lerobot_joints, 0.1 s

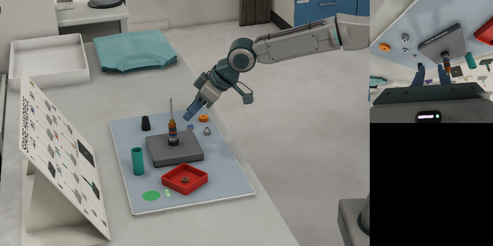R joints 9 1 -1 104 -3 34 5, 587 -104 111, 63 -15 -77, 24 97 1, 33. Torso joints 232. Base. Camera 530 1363 852, 4 -88 -47, -100 -2 -5
{"j1.pos": 9.3, "j2.pos": 1.4, "j3.pos": -1.3, "j4.pos": 104.5, "j5.pos": -2.9, "j6.pos": 34.2, "j7.pos": 5.1, "grip.pos": 30, "t1.pos": 232.3, "forward.pos": 0.0, "left.pos": 0.0, "turn_left.pos": 0.0}

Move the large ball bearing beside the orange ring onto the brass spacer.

{"j1.pos": 13.6, "j2.pos": 3.6, "j3.pos": -3.8, "j4.pos": 104.6, "j5.pos": 5.3, "j6.pos": 32.2, "j7.pos": -6.8, "grip.pos": 30, "t1.pos": 232.3, "forward.pos": 0.1, "left.pos": 0.0, "turn_left.pos": 0.0}
